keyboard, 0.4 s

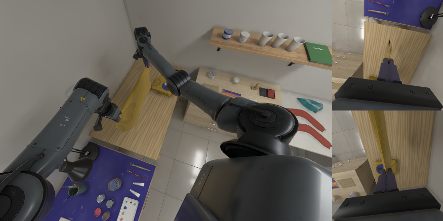R -134 579 631, 0 100 1, -95 0 32, 5. L -273 580 218, -1 100 1, -95 -1 32, 4. Base. Head -56 65. Camera 1065, 0 90 43, 100 0 0

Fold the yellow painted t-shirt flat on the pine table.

R> d31 f12 s25 e1 j1 x1 L> d22 f12 s21 i1 e1 j1 x3
